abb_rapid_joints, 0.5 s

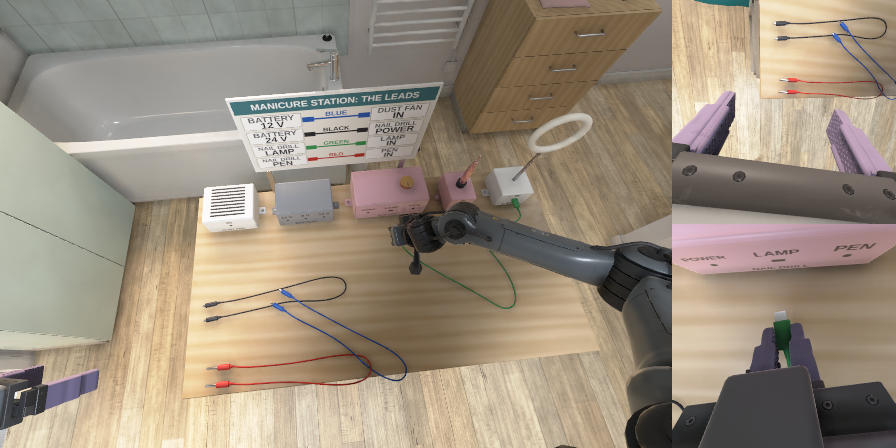R joints 29 52 -63 96 -37 -44 104, 478 -302 906, 41 -4 -91, -10 -99 0, 16. L joints 105 97 -97 134 -80 11 -72, 328 375 1215, 16 -27 -95, -37 -91 20, 94. Torso joints 696. Base. Head -19 66. Camera 216 -20 1726, 38 -13 -91, -33 -94 0
T_ROB_R: MoveAbsJ [29.5,52.3,-63.1,95.7,-36.8,-44.5,104.1], vmax, fine, tool0;
T_ROB_R: g_MoveTo 15.9;
T_ROB_L: MoveAbsJ [105.2,97.2,-97.5,133.8,-79.6,10.9,-71.7], vmax, fine, tool0;
T_ROB_L: g_MoveTo 94.0;
Set_torso [696.4];
Set_base [0.0,0.0,0.0];
Set_head [-19.2,66.0];

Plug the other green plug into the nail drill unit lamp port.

T_ROB_R: MoveAbsJ [32.4,45.4,-61.4,84.2,-37.9,-44.7,105.7], vmax, fine, tool0;
T_ROB_R: g_MoveTo 0.0;
T_ROB_L: MoveAbsJ [105.2,97.2,-97.5,133.8,-79.5,10.9,-71.8], vmax, fine, tool0;
